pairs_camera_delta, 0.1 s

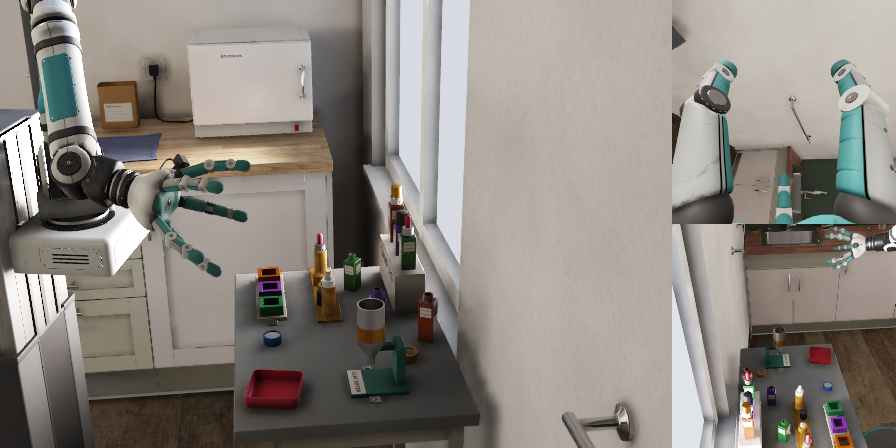R -176 -8 1383, 94 29 -18, -21 6 -98, 158, tips 0 -90 147, 85 -28 147, 53 73 147, -53 73 147, -85 -28 147. Camera 968, -2 -93 -38

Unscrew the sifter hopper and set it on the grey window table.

position x=+0 y=+0 z=+0
